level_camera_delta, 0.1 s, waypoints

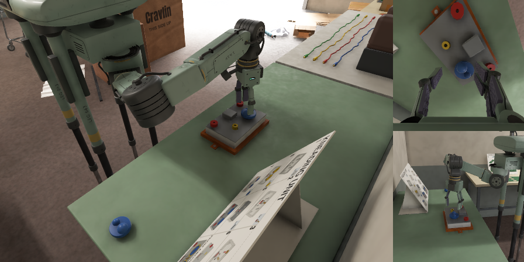R 156 504 710, 6 100 -1, -21 3 98, 70. Base. Camera 622, -2 66 75, 100 3 0

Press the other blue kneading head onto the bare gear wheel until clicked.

R445497440489487483500 B500500500
